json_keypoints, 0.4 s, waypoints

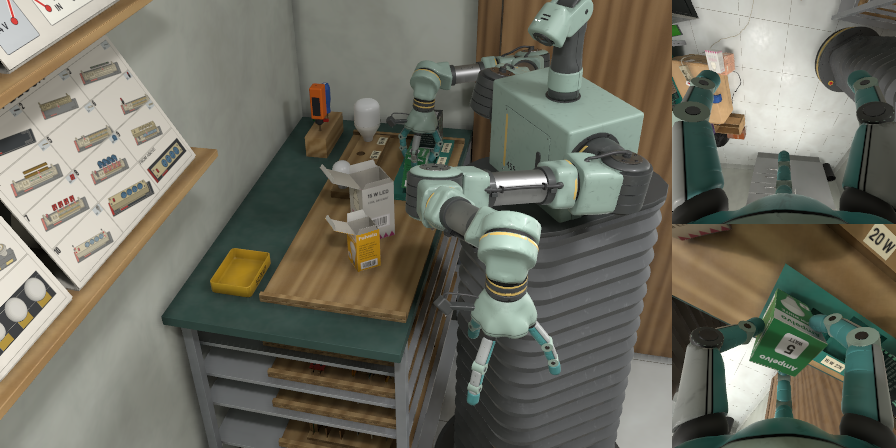R 77 -554 130, 15 2 -99, -61 -79 -10, 60, tips 0 -33 146, 34 21 146, -36 21 146. L 424 439 356, 0 0 -100, 0 -100 0, 142, tips 0 82 147, 71 -41 147, -71 -41 147. Base. Camera 933 1184 1241, -27 -78 -57, -93 37 -6
{"right": {"points": [59.9, -555.9, 248.6, 101.8, -522.0, 134.1, 52.8, -585.1, 125.7], "thumb": [0.0, -33.3, 145.8], "index": [34.4, 20.6, 146.4], "middle": [-35.6, 20.7, 146.4]}, "left": {"points": [423.9, 438.6, 476.4, 423.6, 357.6, 356.3, 423.6, 519.7, 356.4], "thumb": [0.0, 82.0, 146.6], "index": [71.1, -41.0, 146.5], "middle": [-71.1, -41.0, 146.5]}, "base": [0.0, 0.0, 0.000]}

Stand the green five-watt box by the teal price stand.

{"right": {"points": [57.5, -553.1, 239.4, 95.4, -526.4, 124.0, 55.7, -577.6, 117.5], "thumb": [0.0, -30.2, 144.9], "index": [20.5, 17.4, 143.4], "middle": [-21.7, 17.5, 143.4]}, "left": {"points": [423.7, 438.9, 476.4, 423.5, 357.8, 356.5, 423.5, 519.9, 356.3]}, "base": [0.0, 0.1, 0.000]}
